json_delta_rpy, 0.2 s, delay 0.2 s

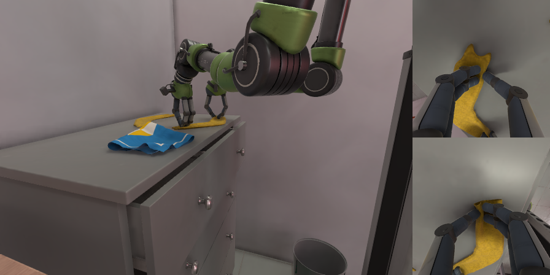R 493 -286 198, 0 0 -100, -93 -36 -1, 5, tips 0 -11 146, 12 10 146, -12 11 146. L 522 -72 198, 0 0 -100, 94 -34 0, 4, tips 0 11 146, 12 -9 146, -12 -10 146. Base. Camera 90 542 328, 47 -85 -24, -88 -48 -2

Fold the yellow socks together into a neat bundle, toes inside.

{"right": {"position": {"x": -0.9, "y": -0.4, "z": 0.2}, "grip": 0.00, "thumb": {"thumb_x": 0.0, "thumb_y": 2.8, "thumb_z": 0.1}, "index": {"index_x": 0.0, "index_y": -3.2, "index_z": 0.2}, "middle": {"middle_x": 0.0, "middle_y": -3.2, "middle_z": 0.2}}, "left": {"position": {"x": -1.5, "y": 0.2, "z": 0.1}, "grip": 0.00, "thumb": {"thumb_x": 0.0, "thumb_y": -2.9, "thumb_z": 0.0}, "index": {"index_x": 0.0, "index_y": 3.7, "index_z": 0.2}, "middle": {"middle_x": 0.0, "middle_y": 2.9, "middle_z": 0.3}}}
